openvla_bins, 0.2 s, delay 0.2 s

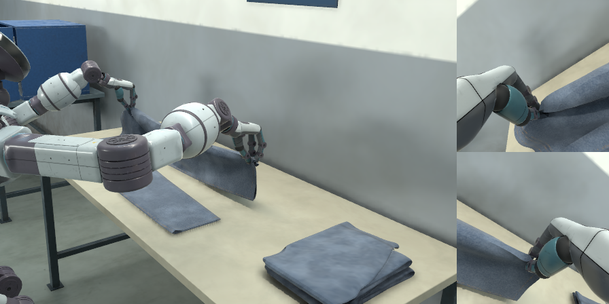R 80 16 1684, 22 85 48, 77 -45 45, 0, tips 22 44 154, 30 65 156, 6 64 154. L -468 -218 2359, 21 86 47, -78 44 -44, 0, tips 21 -46 154, 31 -62 155, 6 -62 154. Base. Camera 733, 3 -95 -32

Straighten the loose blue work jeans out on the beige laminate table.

119 120 118 131 130 123 0 128 128 128 128 128 128 128 128 128 119 127 121 131 131 124 0 128 128 128 128 128 128 128 128 128 128 128 128
